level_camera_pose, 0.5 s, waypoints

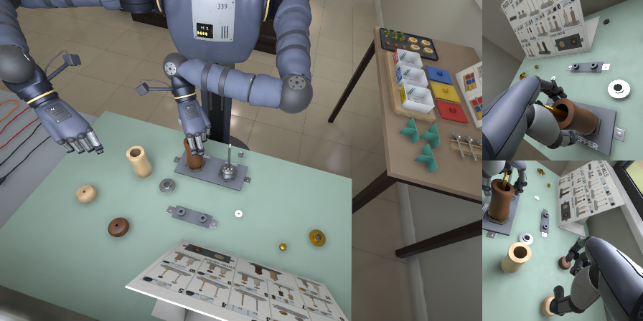R -348 519 371, 0 100 0, 77 0 -63, 29, tips 16 16 107, 16 78 107, 6 43 74, -10 40 66, -21 39 59. L -101 581 441, 0 100 0, -46 0 89, 58, tips 15 -10 124, 24 -84 125, 6 -84 126, -10 -40 66, -21 -39 60. Base. Camera 711, 7 83 55, 100 -9 0
R413630343500600500577500437029t500500500i500500500m500500500r500500500l500500500 L475645360500600500454500589058t500500500i500500500m500500500r500500500l500500500 B500500500

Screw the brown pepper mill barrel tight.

Rt500499500i500501500 L475645360500600500455500589048t500495500i500505500m500507500
